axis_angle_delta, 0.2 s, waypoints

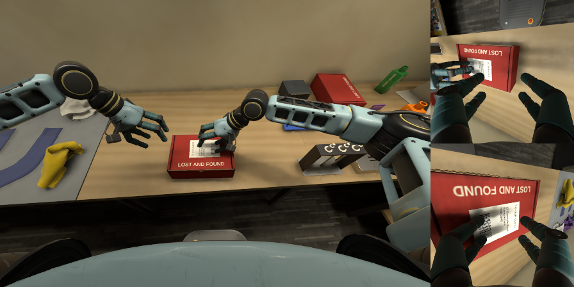R 436 16 117, -1 57 -82, -1 82 57, 57, tips 19 -36 132, 19 37 131, -19 37 131, -19 -36 131. L 412 185 194, 1 -42 -91, -3 91 -42, 58, tips 19 38 131, 19 -37 131, -19 -37 131, -19 37 131. Base. Head -1 56. Camera 124 0 584, 55 -1 -83, -1 -100 0

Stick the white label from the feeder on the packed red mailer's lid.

right position: 0.0 -0.6 -0.5; gripper: 6.0; thumb: 0.0 -0.4 0.0; index: 0.0 0.3 0.0; middle: 0.0 0.3 0.0; ring: 0.0 -0.4 0.1
left position: 0.0 0.0 0.0; gripper: 5.8; thumb: 0.0 0.0 0.0; index: 0.0 0.0 0.0; ring: 0.0 0.0 0.0
base: 0.0 0.0 0.0
